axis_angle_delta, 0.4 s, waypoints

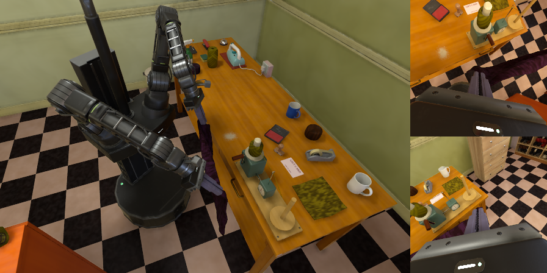R 700 -116 1106, 64 32 -70, 47 -88 3, 4. L 430 129 1102, 36 6 -93, 35 -93 7, 5. Camera 908 -446 1823, -42 52 -74, 78 63 0

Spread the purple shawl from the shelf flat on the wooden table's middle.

right position: -3.8 2.5 4.5; rotation: 0.58 -0.80 0.13 4.8; gripper: 0.0
left position: -1.3 5.1 4.5; rotation: 0.32 -0.83 -0.45 8.5; gripper: 0.0
